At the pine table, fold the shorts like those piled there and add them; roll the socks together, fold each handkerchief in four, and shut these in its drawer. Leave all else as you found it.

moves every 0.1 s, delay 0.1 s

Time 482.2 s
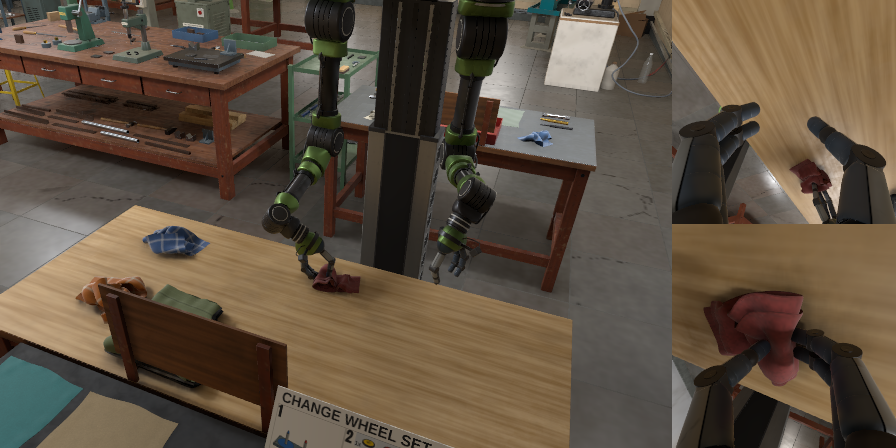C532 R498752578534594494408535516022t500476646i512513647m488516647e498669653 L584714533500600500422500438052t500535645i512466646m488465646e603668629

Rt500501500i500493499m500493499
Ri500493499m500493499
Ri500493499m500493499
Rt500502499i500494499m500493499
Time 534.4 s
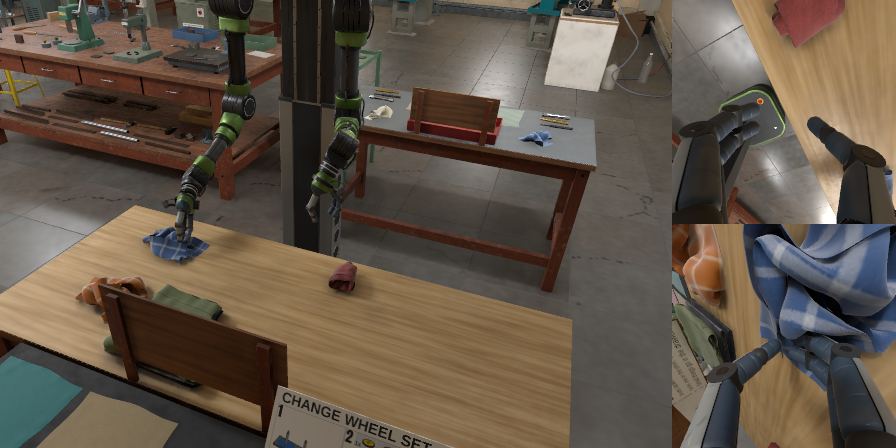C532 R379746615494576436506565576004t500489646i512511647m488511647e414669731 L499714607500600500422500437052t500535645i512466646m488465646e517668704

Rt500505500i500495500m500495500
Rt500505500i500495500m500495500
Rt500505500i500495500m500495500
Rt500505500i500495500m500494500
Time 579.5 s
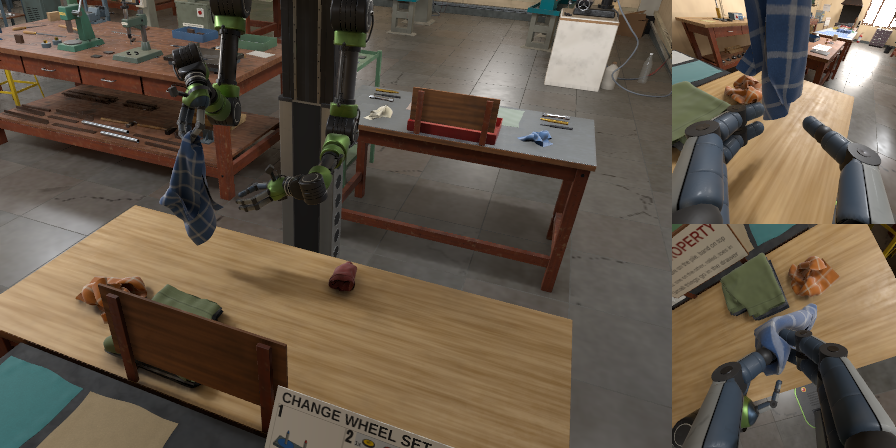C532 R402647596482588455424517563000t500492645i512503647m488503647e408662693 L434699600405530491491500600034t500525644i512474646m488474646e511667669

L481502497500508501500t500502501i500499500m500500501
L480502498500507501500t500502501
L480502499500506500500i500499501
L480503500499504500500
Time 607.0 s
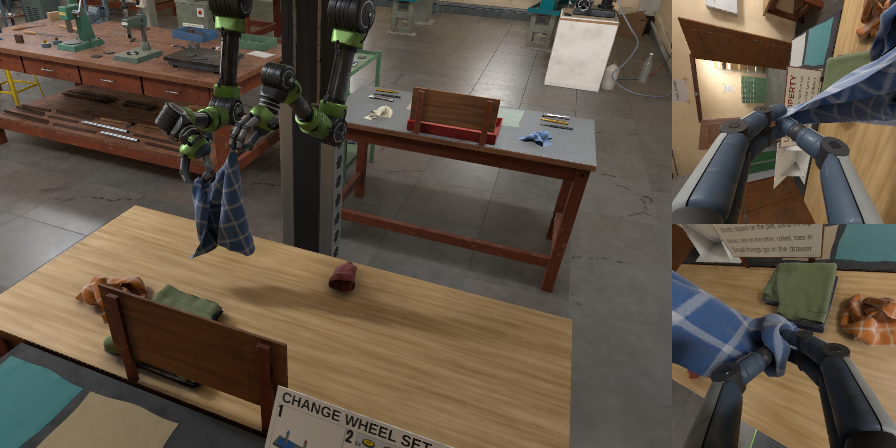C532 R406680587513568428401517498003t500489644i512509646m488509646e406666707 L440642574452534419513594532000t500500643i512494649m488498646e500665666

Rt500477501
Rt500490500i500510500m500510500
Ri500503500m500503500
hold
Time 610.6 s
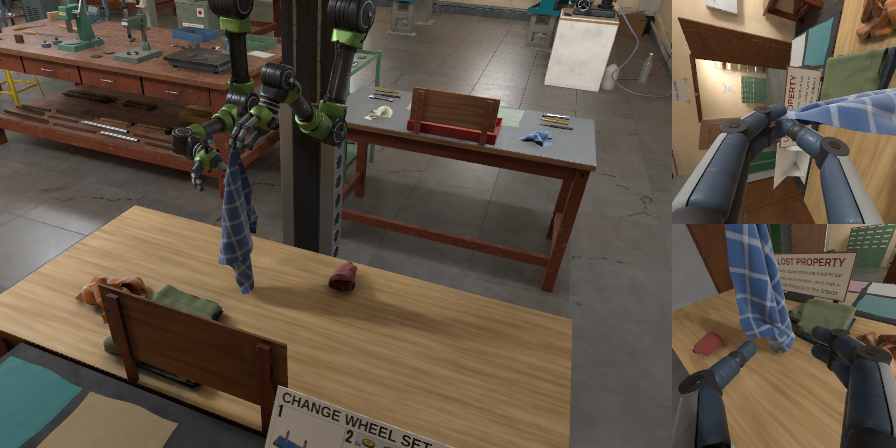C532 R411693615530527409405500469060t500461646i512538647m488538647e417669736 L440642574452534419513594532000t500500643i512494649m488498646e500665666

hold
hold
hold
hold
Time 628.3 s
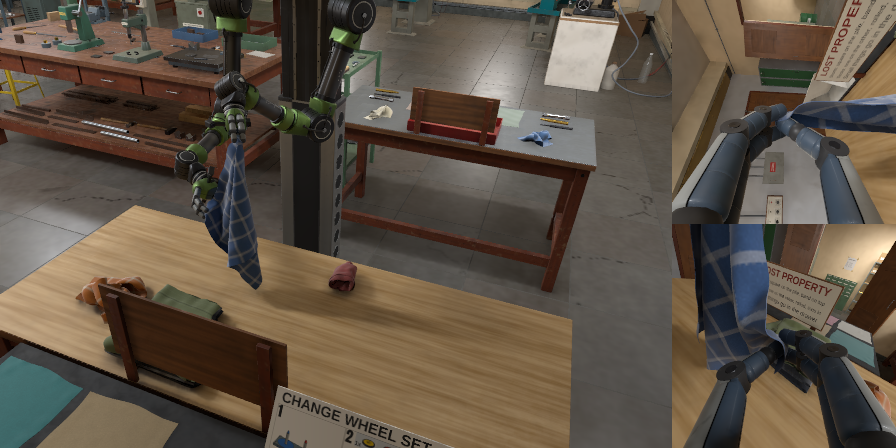C532 R409700587516515402410462479000t500496645i512503647m488503647e410669718 L442639575520503402503600504000t500500643i512495648m488498646e491664672

R490484515503502513500 L512504507504506500500
R490484515503503513500 L512504508504506500500
R490484516503503513500 L511505508504506500500
R490484515503502513500 L511505508504507501500
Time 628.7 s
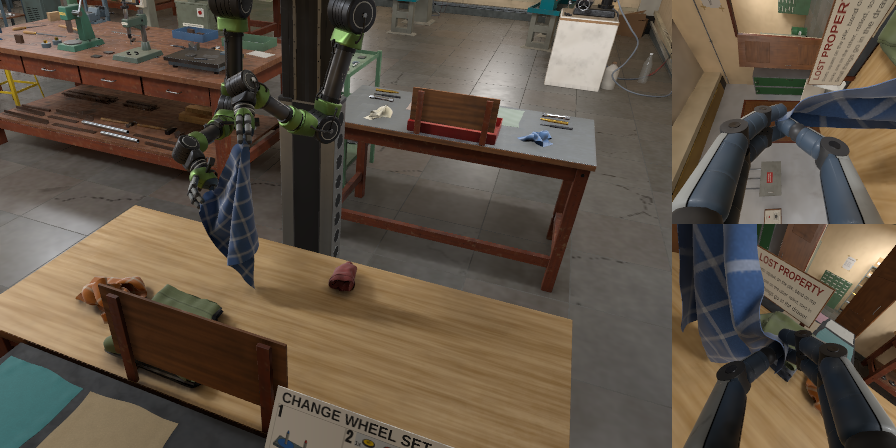C532 R406695592511521403416449480000t500496645i512503647m488503647e412669725 L445641578512508401504600509000t500500643i512494649m488498646e496666675

R490484515504502514500 L511506508504507501500
R491484515504502514500 L511506508504507500500
R491484515504503514500 L510507508504507500500
R492484515503502513500 L510507508504506500500
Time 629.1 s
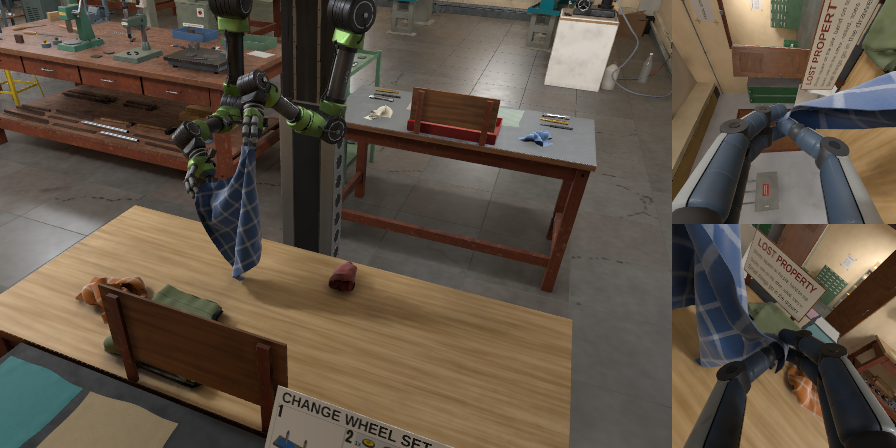C532 R402690597505527404425437479000t500496645i512503647m488503647e413669729 L449643580504513401504599513000t500500643i512494648m488498646e501667678

R492484515503502513500 L509508508504506500500t500476484
R492485515503502513500 L509509508504507500500
R492485514503503513500 L509509508504507500500
R493485514503503513500 L509509508504507500500
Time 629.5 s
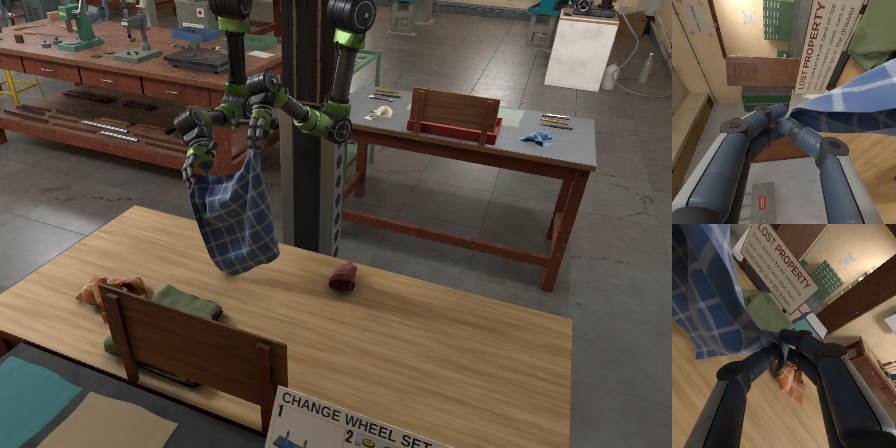C532 R399685602498531405435427478000t500496645i512503647m488503647e414669732 L451647582496518402506598518000t500500643i512495648m488498646e506668681

R494486514504502514500 L509509508504507501500
R493486514504502514500 L509511509504507501500
R493485514504502513500 L508511509504507500500
R494485514503502513500 L507512509504506500500
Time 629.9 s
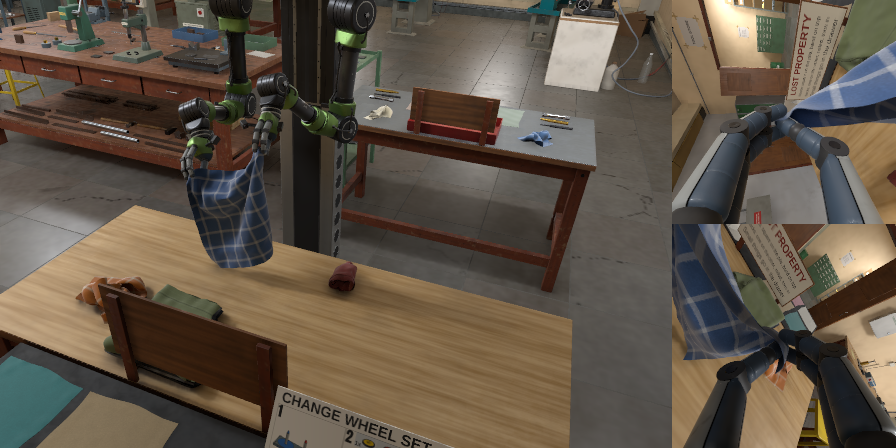C532 R396680607490535407447419476000t500496645i512503647m488503647e415669735 L454651585488523403507597522000t500500643i512495648m488498646e511669685

R494485514503502513500 L507512509504506500500
R494486514503503514500 L507513509505507500500
R495486514504503514500 L507513509505507500500
R495486513504502513500 L506514509504507500500
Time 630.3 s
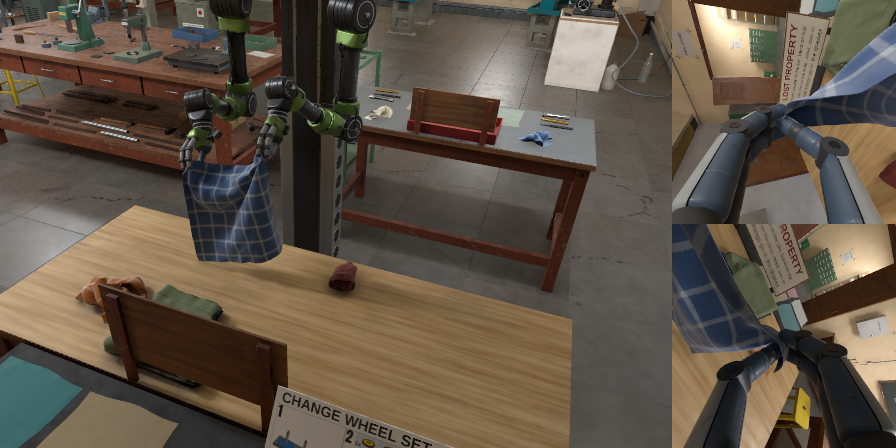C532 R394676611482536409460412473000t500496645i512503647m488503647e415669737 L456655588480528406509596527000t500500643i512495648m488498646e515669689

R496486513504502513500 L506514509504506501500
R496486513503502513500 L505514510504506501500
R497487512503502512500 L504512509503506501500
R497488511503502511500 L504512508503506500500
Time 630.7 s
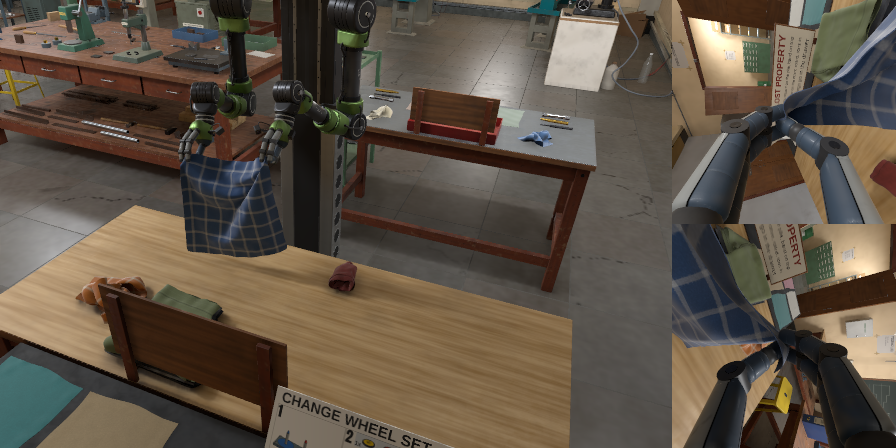C532 R392671616474537411473408470000t500497645i512503647m488503647e415669738 L458660591473532409510595531000t500499643i512496648m488498646e519669693

R498489509502502509500 L503511507503505500500
R499490508502502508500 L503510506503504500500
R499492507502501507500 L502509506503504500500
R499493506502501506500 L501506505
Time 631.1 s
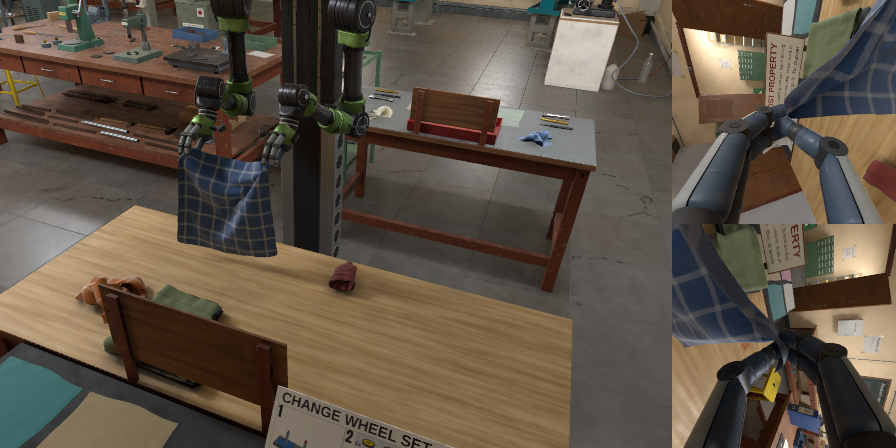C532 R391668618468537412482407468000t500497645i512503647m488503647e415669738 L458664593468535412512594533000t500499643i512496648m488499645e521669696

R499495505501501505500 L501505505501502500500
R500496504 L501504504501502500500
R500498504500500502500
R500498502500500501500
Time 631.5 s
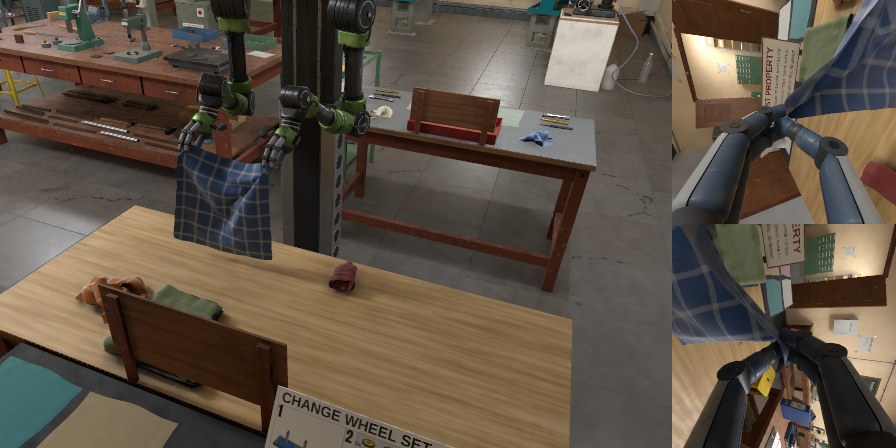C532 R391666620466536413486407467000t500497645i512503647m488503647e415669739 L458666594466536413513593534000t500499643i512496648m488499645e522669697

L501500501
hold
hold
hold
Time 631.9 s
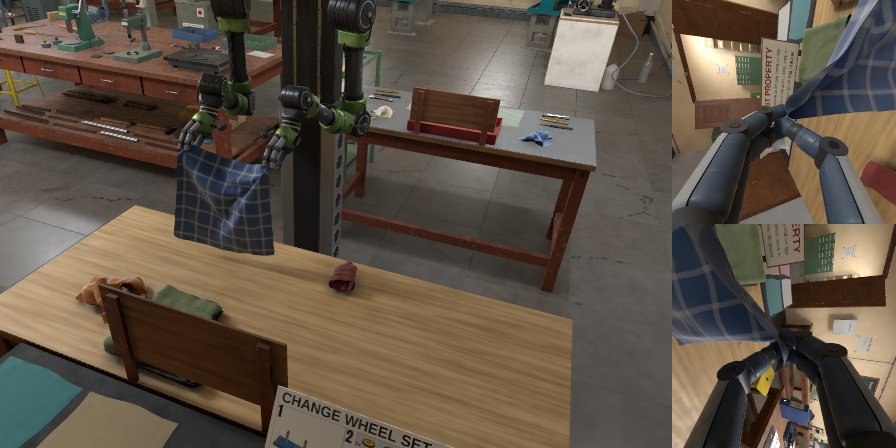C532 R391666620466536413486407467000t500497645i512503647m488503647e415669739 L459666594466537414513593534000t500499643i512496648m488499645e522669697

hold
hold
R501499502 L500499502
hold
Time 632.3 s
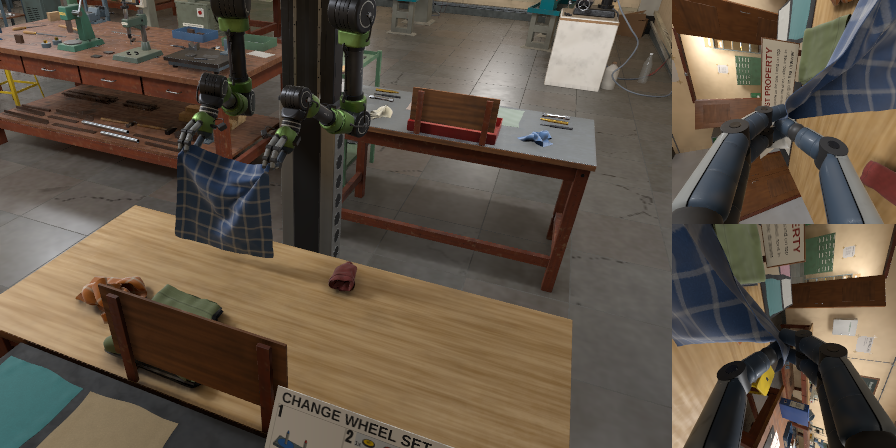C532 R391666620466536413486407467000t500497645i512503647m488503647e415669739 L459666594466537414513593534000t500499643i512496648m488499645e522669697

hold
L500499501
hold
hold
hold
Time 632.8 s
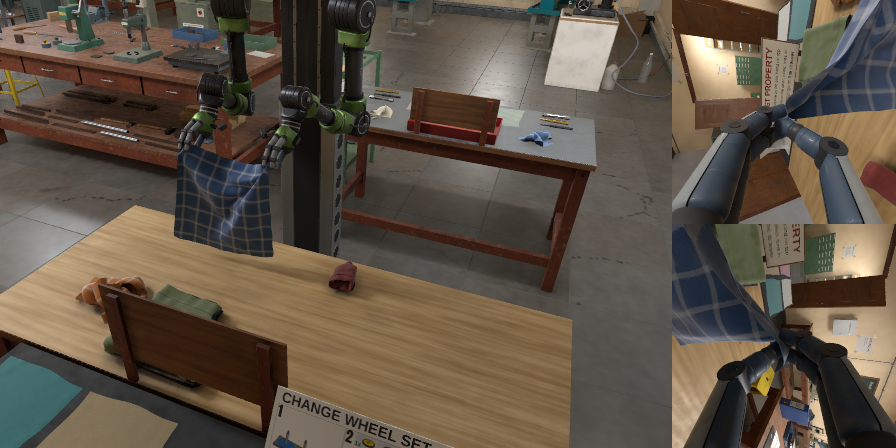C532 R391666620466536413486407467000t500497645i512503647m488503647e415669739 L458666594466537414513593534000t500499643i512496648m488499645e522669697

hold
hold
hold
hold
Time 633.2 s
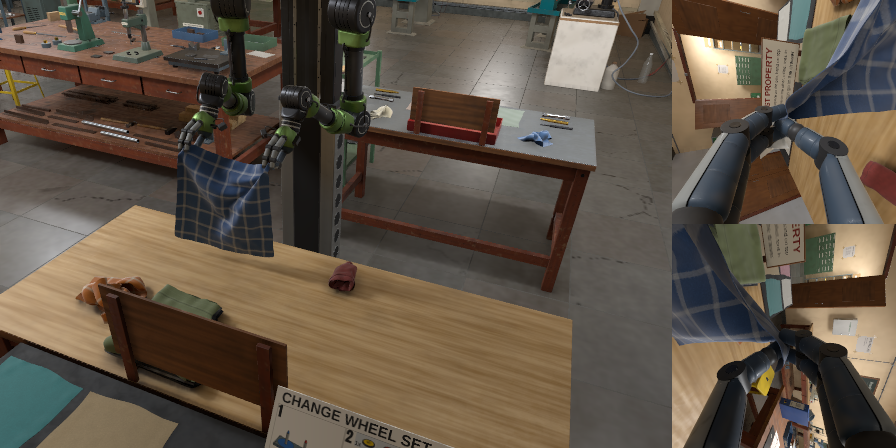C532 R391666620466536413486407467000t500497645i512503647m488503647e415669739 L458666594466537414513593534000t500499643i512496648m488499645e522669697

hold
hold
hold
B496502500
B486509500
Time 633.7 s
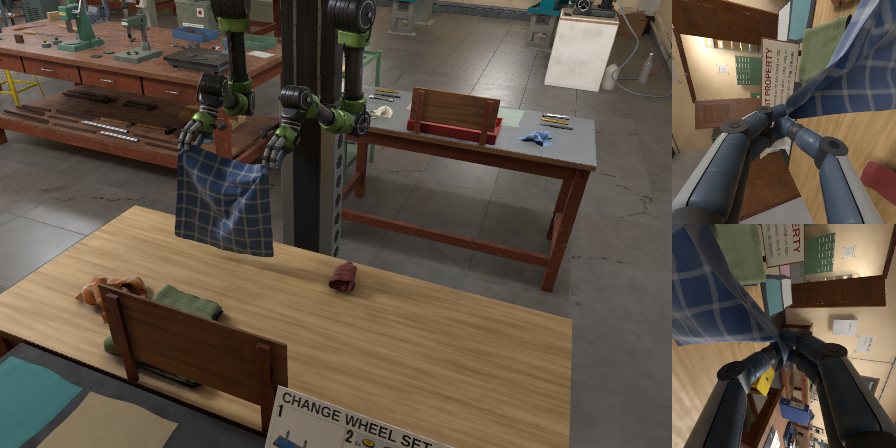C532 R391666620466536413486407467000t500497645i512503647m488503647e415669739 L459666594466537414513593534000t500499643i512496648m488499645e522669697

B473518500
B463524500
B459526500
R505497504 B463524500
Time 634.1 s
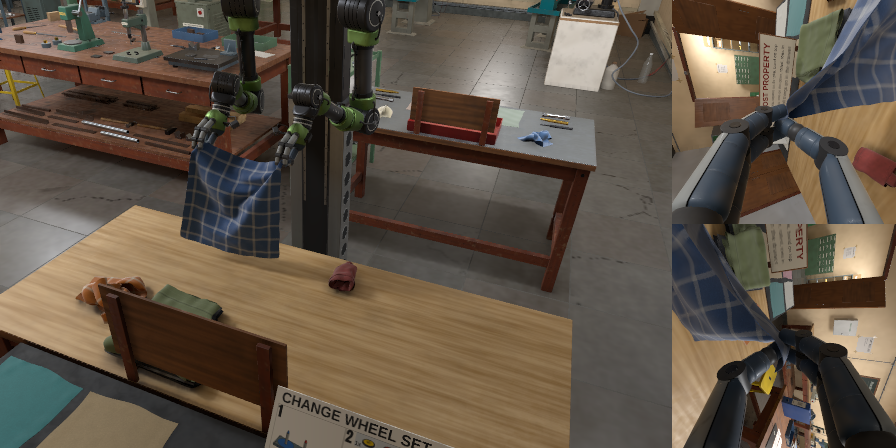C532 R406666631466536413487407467000t500497645i512503647m488503647e429669750 L473666605466537413513593534000t500499643i512496648m488499645e537669708

B472518500
B486509500
hold
hold
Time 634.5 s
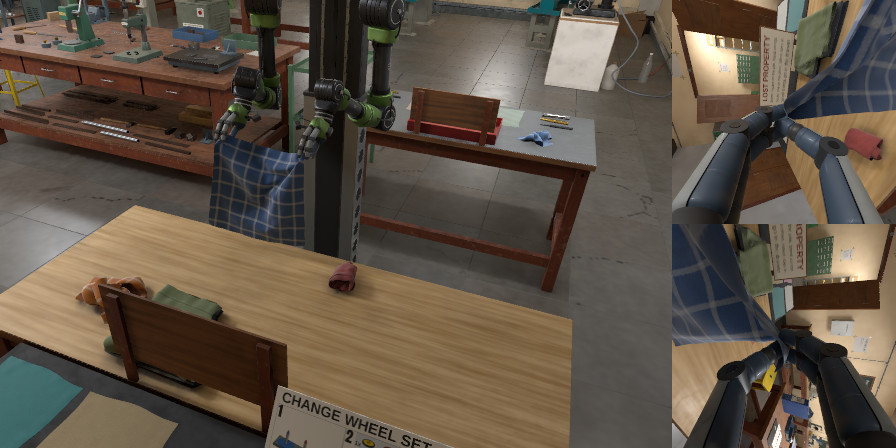C532 R414665637466535413487406467000t500497645i512503647m488503647e437669755 L482665611465536413513593534000t500499643i512496648m488499645e544669712

hold
hold
hold
hold
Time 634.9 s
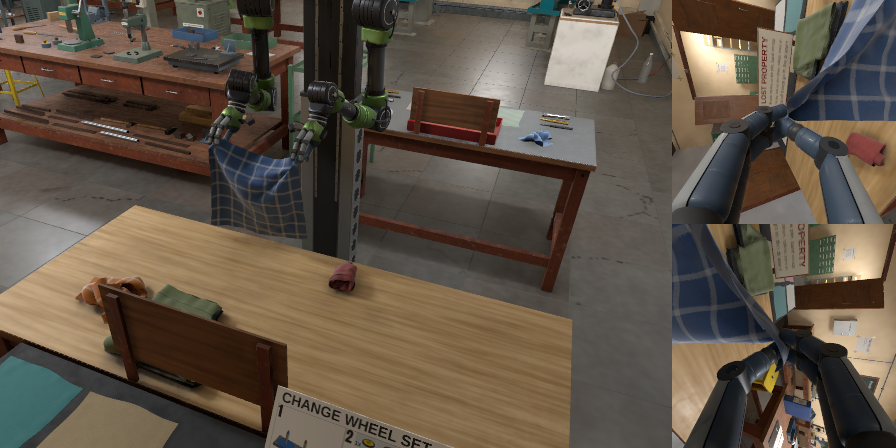C532 R412666636466536413486407467000t500497645i512503647m488503647e436669755 L479666609466537414513593534000t500499643i512496648m488499645e544669713

hold
hold
hold
hold
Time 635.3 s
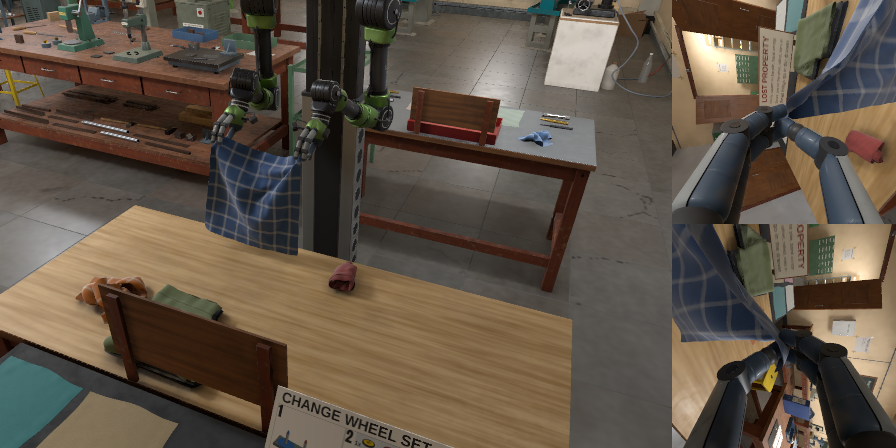C532 R412666636466536413486407467000t500497645i512503647m488503647e436669755 L480666610466537414513593534000t500499643i512496648m488499645e544669713

hold
hold
hold
hold
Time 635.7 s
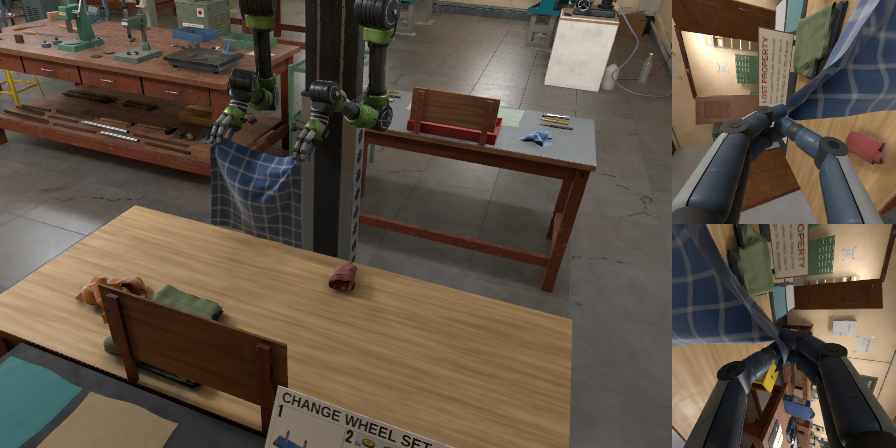C532 R412666636466536413486407467000t500497645i512503647m488503647e436669755 L480666610466537414513593534000t500499643i512496648m488499645e544669713

hold
hold
hold
R501500503 L502499503
